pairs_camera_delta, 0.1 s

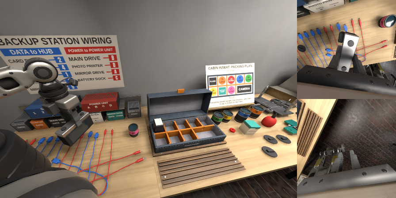R 450 208 113, 0 82 57, 85 30 -43, 22. L -301 91 397, 0 83 56, 96 16 -23, 38. Base. Head 31 34. Camera 508, 0 -82 -57

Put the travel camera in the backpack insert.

R: position x=+0 y=+0 z=+0 | L: position x=+0 y=+0 z=-1 rotation rx=+0.1 ry=+0.0 rz=-0.1 grip=-10 | base forward=+0 left=+0 turn_left=-6.5 | head pan=-0.1 tilt=+0.0
